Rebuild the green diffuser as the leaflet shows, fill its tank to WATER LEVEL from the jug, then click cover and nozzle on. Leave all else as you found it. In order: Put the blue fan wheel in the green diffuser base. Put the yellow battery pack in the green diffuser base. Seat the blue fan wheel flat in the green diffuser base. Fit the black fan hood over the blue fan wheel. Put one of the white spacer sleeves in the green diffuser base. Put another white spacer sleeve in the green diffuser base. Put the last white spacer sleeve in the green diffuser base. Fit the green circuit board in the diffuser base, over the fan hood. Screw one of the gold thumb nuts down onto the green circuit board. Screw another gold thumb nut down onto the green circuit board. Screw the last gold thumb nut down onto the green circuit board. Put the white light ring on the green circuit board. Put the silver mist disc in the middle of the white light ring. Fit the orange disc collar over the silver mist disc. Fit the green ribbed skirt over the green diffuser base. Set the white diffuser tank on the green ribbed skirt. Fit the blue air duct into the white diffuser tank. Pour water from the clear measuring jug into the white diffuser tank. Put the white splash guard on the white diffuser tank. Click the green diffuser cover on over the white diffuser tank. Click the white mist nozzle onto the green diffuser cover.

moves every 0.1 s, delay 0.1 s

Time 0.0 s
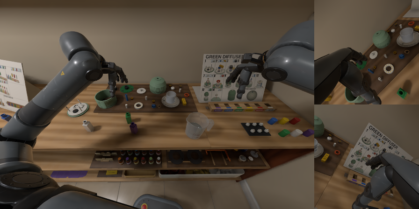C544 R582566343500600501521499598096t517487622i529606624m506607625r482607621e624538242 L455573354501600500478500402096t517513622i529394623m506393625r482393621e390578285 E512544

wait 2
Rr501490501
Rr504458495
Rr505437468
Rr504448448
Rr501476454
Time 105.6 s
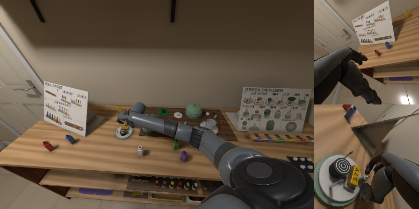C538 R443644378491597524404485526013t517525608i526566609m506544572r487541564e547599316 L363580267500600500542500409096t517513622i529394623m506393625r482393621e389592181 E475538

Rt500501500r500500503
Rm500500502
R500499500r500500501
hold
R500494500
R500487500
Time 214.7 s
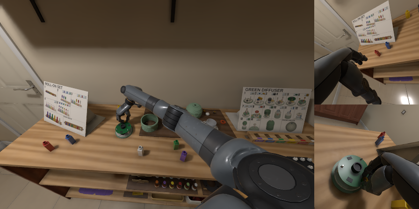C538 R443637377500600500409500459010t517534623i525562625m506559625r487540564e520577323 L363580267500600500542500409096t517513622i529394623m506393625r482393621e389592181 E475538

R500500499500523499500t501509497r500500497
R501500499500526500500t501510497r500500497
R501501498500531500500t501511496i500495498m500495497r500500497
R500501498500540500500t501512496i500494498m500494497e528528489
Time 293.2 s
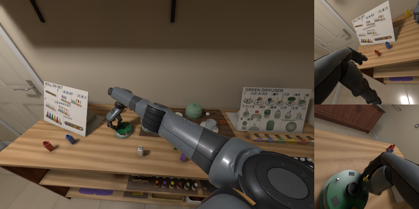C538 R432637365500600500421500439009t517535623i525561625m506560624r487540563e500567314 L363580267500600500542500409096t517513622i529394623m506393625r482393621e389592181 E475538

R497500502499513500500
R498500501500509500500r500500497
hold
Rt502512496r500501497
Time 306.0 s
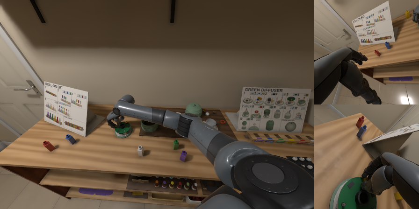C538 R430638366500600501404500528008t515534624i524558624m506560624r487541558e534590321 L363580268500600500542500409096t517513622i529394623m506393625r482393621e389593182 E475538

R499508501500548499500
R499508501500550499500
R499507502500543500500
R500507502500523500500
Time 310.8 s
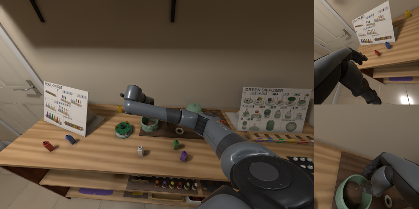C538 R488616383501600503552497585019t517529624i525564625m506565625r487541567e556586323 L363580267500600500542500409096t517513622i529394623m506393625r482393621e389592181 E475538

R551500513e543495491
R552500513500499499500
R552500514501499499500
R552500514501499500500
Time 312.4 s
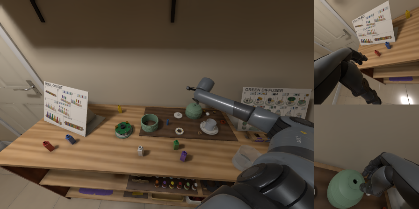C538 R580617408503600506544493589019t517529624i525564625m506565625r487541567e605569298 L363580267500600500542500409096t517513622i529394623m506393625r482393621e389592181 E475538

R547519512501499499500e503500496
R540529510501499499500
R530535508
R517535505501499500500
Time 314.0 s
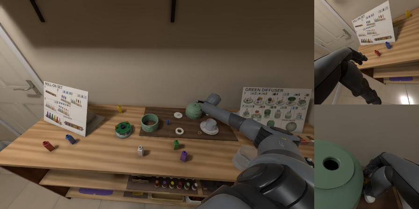C538 R596646414504600508542491590029t516524624i526569625m506569625r487541567e599582300 L363580267500600500542500409096t517513622i529394623m506393625r482393621e389592181 E475538

R501505499
hold
hold
R500502499
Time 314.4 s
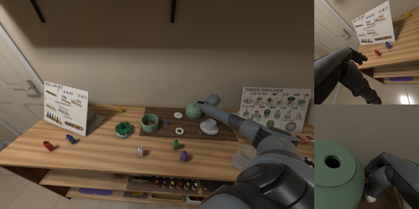C538 R596646415503600508542491590028t517524624i526569625m506569625r487541567e599583300 L363580268500600500542500409096t517513622i529394623m506393625r482393621e390592182 E475538

R500500499
R500499500
Rt500499500
hold
hold
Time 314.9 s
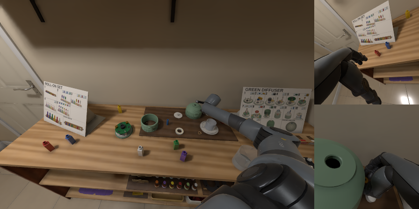C538 R596646414504600508542491590028t517525624i526569625m506569625r487541567e599582300 L363580267500600500542500409096t517513622i529394623m506393625r482393621e389592181 E475538

Rt500504500i500496500m500497500
Rt500506500i499494500m500494500
Ri499493500
Rt500505500i499493500m500494500
Rt500504500i499493500m500494500
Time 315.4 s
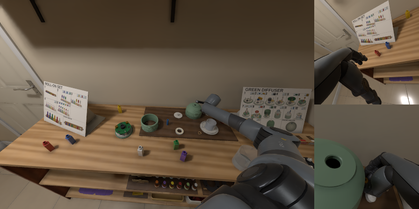C538 R596646414504600508542491590017t517530624i525563625m506563625r487541567e599582300 L363580267500600500542500409096t517513622i529394623m506393625r482393621e389592181 E475538

Rt500504500i499493500m500494500
Rt500500499i500498499m500494499
Rt501505498i500496498m500498498
Rt501511497i500495498m500497498r500500497
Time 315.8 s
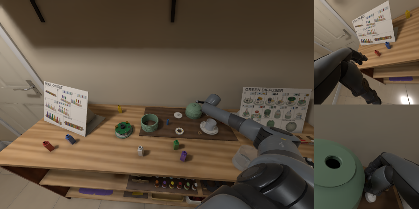C538 R596646414504600508542491590012t516530624i524558625m506558625r487541567e599582300 L363580267500600500542500409096t517513622i529394623m506393625r482393621e389592181 E475538

Rt502514496i500494498m500497498
R500498500t501511498i500495499m500497499r500500497
R500491500m500496498r500500497
R499482499i500494498r500500497
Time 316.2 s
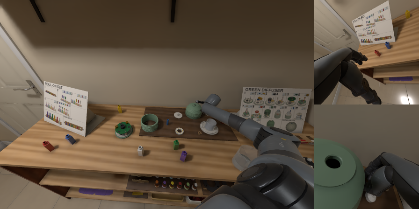C538 R596646414504600508542491590010t517533623i525558625m506559625r487541564e599582300 L363580267500600500542500409096t517513622i529394623m506393625r482393621e389592181 E475538

R497470498500498500500t501510497r500500497e510481498
R494459497500495500500r500500497e513473496
R486453495500490500500t502511497
R477453491499484500500t502512497i499493498m500495498r500501497
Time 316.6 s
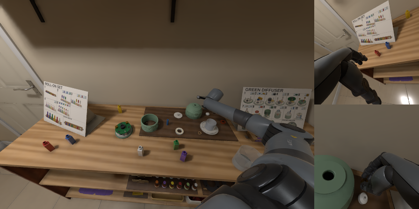C538 R595633413503600509539491592010t516533624i524558625m506559625r487541560e603575298 L363580267500600500542500409096t517513622i529394623m506393625r482393621e389592181 E475538

R468461488499479500500t502513496m500494497
R460468485499475500500
R455479483499473500500i499492497r500501499
R452486482499472501500
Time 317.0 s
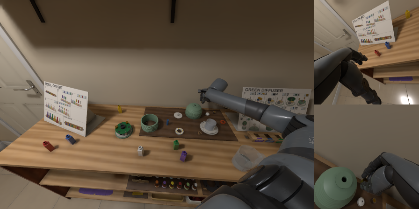C538 R579615408501600509505491599009t517533623i524558625m506559624r487542557e609560294 L363580267500600500542500409096t517513622i529394623m506393625r482393621e389593181 E475538

R451493481499473501500e502486498
R449497481500473501500e500492500
R449500480500474501500e499500503
R449500480499474501500e496507507
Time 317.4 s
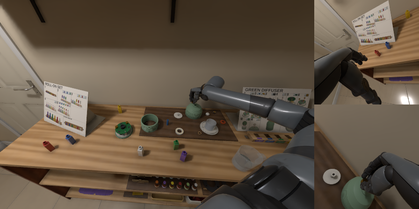C538 R557612399498600509465491593009t516533623i524558625m506559624r486542557e609556293 L363580267500600500542500409096t517513622i529394623m506393625r482393621e389592181 E475538

R449500481499474501500e494511509
R448501481500473501500e491515513
R450501481500474500500
R449500481499474500500
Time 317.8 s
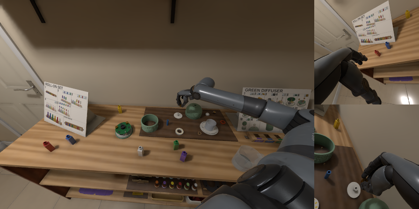C538 R534612391495600507431491572009t516533623i524558625m506559624r486542557e606562299 L363580267500600500542500409096t517513622i529394623m506393625r482393621e389593181 E475538

R449499482499474501500
R449500481499474501500
R450500481500474501500
R449500481500474501500
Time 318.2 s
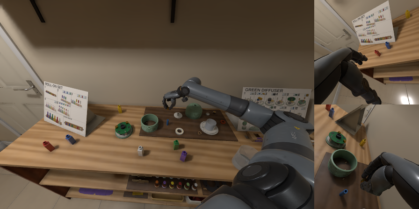C538 R514612383493600504411492544009t516533623i524558625m506559624r486542557e599569305 L363580267500600500542500409096t517513622i529394623m506393625r482393621e389593181 E475538

R450500481500475500500
R450500481500475500500
R449500481499475501500
R450500482499475500500
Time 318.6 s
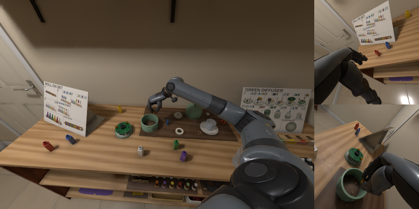C538 R489612373492600500400492501009t516533623i524558625m506559624r486542557e580578318 L363580267500600500542500409096t517513622i529394623m506393625r482393621e389593181 E475538

R450501481500474500500
R449504481500473501500e450501518
R450508481500473501500
R452513482500474500500
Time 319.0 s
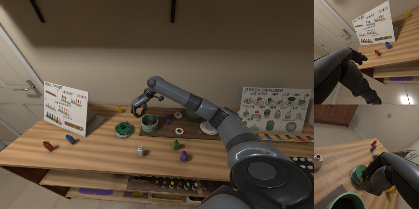C538 R466613365492600497408491461009t516533623i524558625m506559624r486542557e558579326 L363580267500600500542500409096t517513622i529394623m506393625r482393621e389592181 E475538

R457522484500476500500
R464529487500479500500
R478530492501486500500
R491525496501494501500
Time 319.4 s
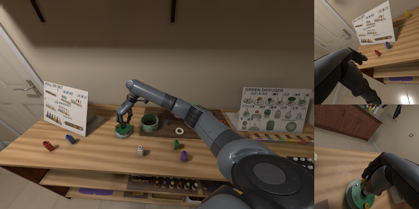C538 R449624358494600493427491432009t516533623i524558625m506559624r486542557e536580326 L363580267500600500542500409096t517513622i529394623m506393625r482393621e390592181 E475538

R498515499500498501500m500495499
hold
hold
hold
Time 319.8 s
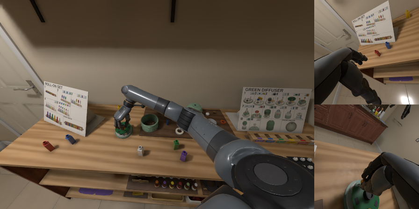C538 R447629358494600493430491430009t516533623i524558625m506559625r486542557e533581325 L363580267500600500542500409096t517513622i529394623m506393625r482393621e389592181 E475538

hold
hold
R502504500
R503508500
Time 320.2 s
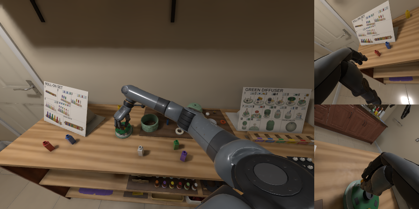C538 R448629358494600494429491430009t516533623i524558625m506559625r486542557e534581325 L363580267500600500542500409096t517513622i529394623m506393625r482393621e389592181 E475538

R502510499
R501510499
R499508500
R498505500
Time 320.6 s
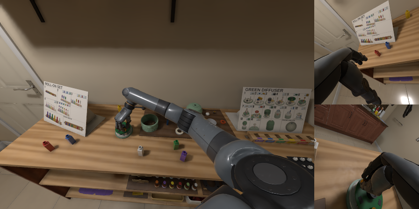C538 R448634358494600493429491430009t516533623i524558625m506559625r486542557e534583324 L363580267500600500542500409096t517513622i529394623m506393625r482393621e389592181 E475538

R499503500i499493498m500494497
R500503500
hold
hold
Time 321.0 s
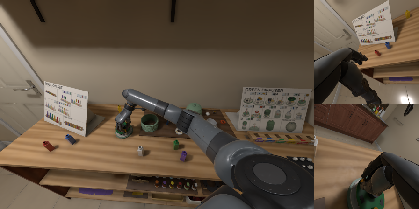C538 R448635358494600494429491430009t516533623i524558625m506559625r486542557e533583324 L363580267500600500542500409096t517513622i529394623m506393625r482393621e389592181 E475538

R500500500
hold
hold
R500501500
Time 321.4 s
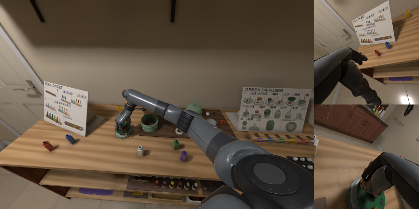C538 R448636358494600494429491430008t517533623i524558625m506558624r486542557e533583324 L363580267500600500542500409096t517513622i529394623m506393625r482393621e389592181 E475538

R500503500
R500504500
R500504500501504500500
R500504500501522499500e530510499
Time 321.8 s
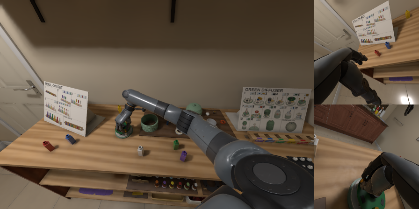C538 R448636358494600494429491430009t517533623i524558625m506558624r486542557e533584324 L363580268500600500542500409096t517513622i529394623m506393625r482393621e389592181 E475538

R500503500500541499500t502513496i499492497m500497499
R501503500500547500500
R501504500500547500500
R501504499500547500500
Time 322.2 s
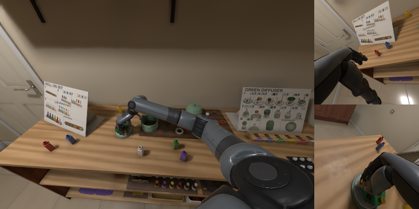C538 R447637358492600499402492481009t517533623i525559625m506558624r486542557e549589323 L363580268500600500542500409096t517513622i529394623m506393625r482393621e389593181 E475538

R500504499500546500500
R499504499500548500500e503531478
R499503499501550500500
R499504500501551500500
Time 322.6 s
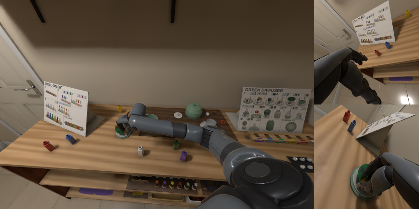C538 R447636358493600505419492558009t516533623i525558625m506559624r486542557e555602313 L363580268500600500542500409096t517513622i529394623m506393625r482393621e389592181 E475538

R499504501501552499500
R499504501501552499500
R499503501501552499500e452509487
R500503501501551499500
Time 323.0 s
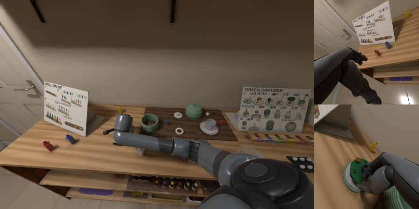C538 R447636358498600508483491598009t516533623i524558625m506559624r486542557e538610306 L363580268500600500542500409096t517513622i529394623m506393625r482393621e389592182 E475538

R500503502501551499500
R500502501500538499500
R501502500500518499500
hold
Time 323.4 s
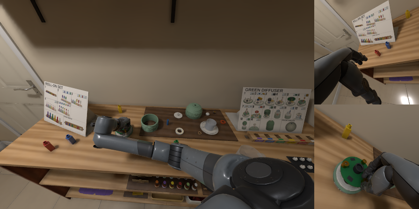C538 R447636358503600508535491593009t516533623i524558625m506559624r486542557e523608302 L363580268500600500542500409096t517513622i529394623m506393625r482393621e390592181 E475538

hold
Rt503512496i499493497
Rt501506498i500497499m500498499
Rt499500500i500499500m500501500
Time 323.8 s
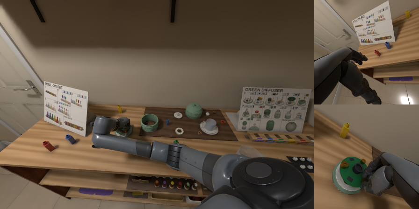C538 R447636358503600508536491593010t516533623i525558625m506559624r486542557e521608301 L363580268500600500542500409096t517513622i529394623m506393625r482393621e390592181 E475538

Rt500499500i500501500
Rt500498500i500501500m500502500
Rt500498500i500502500m500502500
Rt500497500i500503500m500504500
Rt500497500i500503500
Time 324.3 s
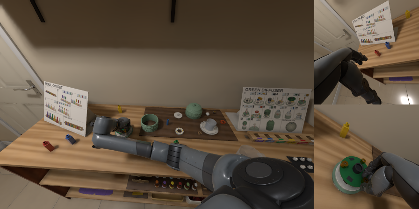C538 R447637358503600508536491593014t516530623i525561625m506561624r486542557e521608301 L363580267500600500542500409096t517513622i529394623m506393625r482393621e389592181 E475538

Rt500498500i500504500r500499502
Rt501501500m500501500r500499505
Rt501501500r500498506
Rr500499506
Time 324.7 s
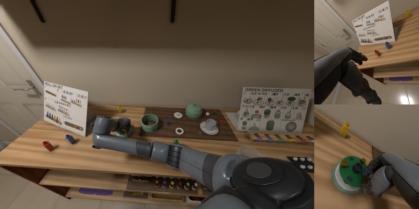C538 R447637358503600508536491593020t516528623i525564625m506564624r487541559e521608301 L363580267500600500542500409096t517513622i529394623m506393625r482393621e389592181 E475538

R500499500r500499505
R500497500499487500500
R500494500499466500500r500500502e538504512
R502495500498453501500e552503515
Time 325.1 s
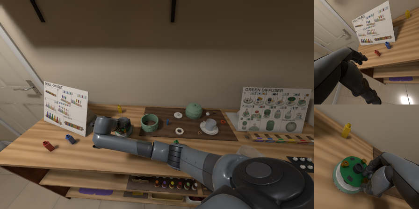C538 R447636358503600508528492596019t516529623i525565625m506564624r487540566e524609302 L363580267500600500542500409096t517513622i529394623m506393625r482393621e390592181 E475538

R503499499497449501500e552499512
R501500499498449500500
R500500499498449500500
R500500500498449500500
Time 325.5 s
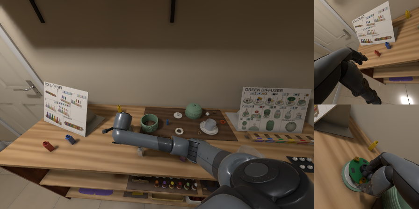C538 R447636357498600505448495585019t517529623i525565625m506564624r487540566e548607309 L363580267500600500542500409096t517513622i529394623m506393625r482393621e389593181 E475538

R501499501498449500500
R501499501498449500500
R501499502498449500500
R500499502498450499500
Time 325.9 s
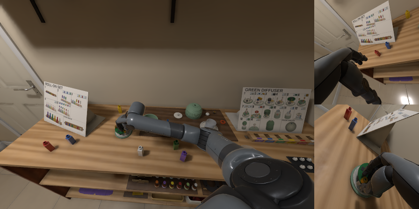C538 R448636357498600502403498523019t517529623i525565625m506564624r487540566e554595318 L363580267500600500542500409096t517513622i529394623m506393625r482393621e389593181 E475538

R500498501499450499500
R499499500499449499500i500499499
R499501500499449499500
R499501500499462500500
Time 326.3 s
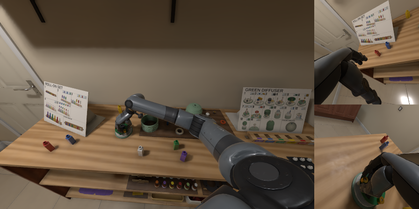C538 R448636358500600501414500449019t517529623i525565625m506564624r487540566e538585324 L363580267500600500542500409096t517513622i529394623m506393625r482393621e389593181 E475538

R500502499499483500500
R501502499
hold
hold
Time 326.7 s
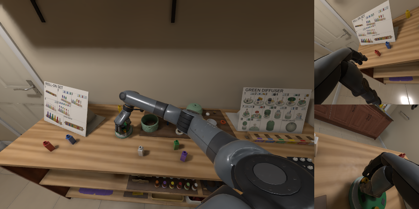C538 R448637358500600500429500430019t517529623i525564624m506564624r487540566e533583324 L363580267500600500542500409096t517513622i529394623m506393625r482393621e390593181 E475538

hold
hold
hold
R499500501
